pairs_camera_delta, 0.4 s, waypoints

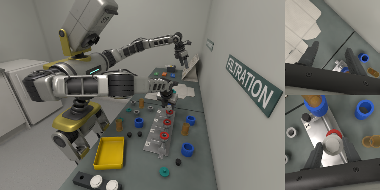R 163 68 828, 25 57 78, 85 26 -46, 45. L 312 -219 994, 40 77 50, 20 46 -86, 60. Base. Camera 594, 1 -89 -46

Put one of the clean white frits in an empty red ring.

R: position x=+3 y=+2 z=+4 rotation rx=+0.0 ry=+0.3 rz=-0.2 grip=-6 | L: position x=+0 y=+0 z=+0 | base forward=+0 left=+0 turn_left=+0.0
